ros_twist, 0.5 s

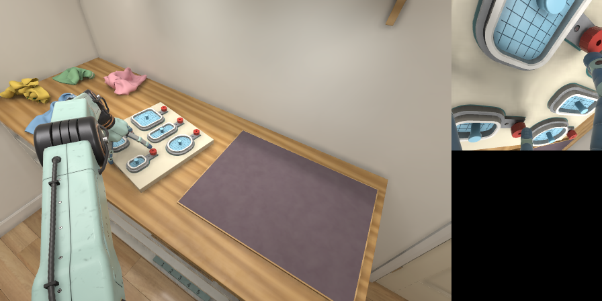R 460 564 869, 34 -7 -94, 92 -19 35, 142, tips 0 -102 136, 71 41 146, -71 41 146. Base. Camera 79 -93 1551, 60 34 -72, 53 -85 4

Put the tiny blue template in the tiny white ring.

twist: {linear: {x: 0.004, y: -0.001, z: 0.001}, angular: {x: 0.00, y: 0.00, z: 0.01}}
gripper: {position: 0.136}
thumb: {thumb_x: 0.000, thumb_y: 0.021, thumb_z: 0.000}
index: {index_x: 0.000, index_y: 0.000, index_z: 0.000}
middle: {middle_x: 0.000, middle_y: 0.000, middle_z: 0.000}
cmd_vel: {linear: {x: 0.000, y: 0.000}, angular: {z: -0.002}}
